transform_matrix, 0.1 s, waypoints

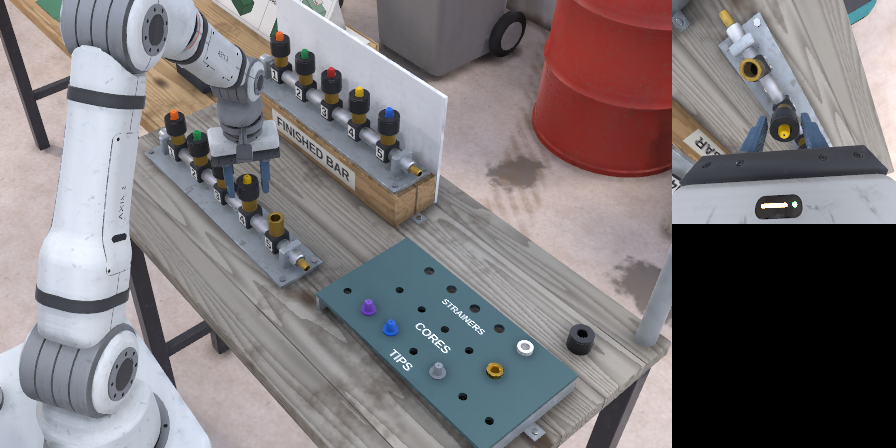R 456 290 102, -1 0 -100, -92 38 1, 47. Base. Camera -29 -668 1048, 41 59 -70, 82 -58 -1
matrix: -0.384 -0.923 -0.007 0.456 -0.923 0.384 0.001 0.290 0.002 0.007 -1.000 0.102; gripper: 0.047
base: 0.000 0.000 0.000

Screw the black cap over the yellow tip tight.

matrix: 0.292 -0.956 -0.007 0.456 -0.956 -0.292 -0.002 0.290 0.000 0.007 -1.000 0.103
base: 0.001 0.000 0.000
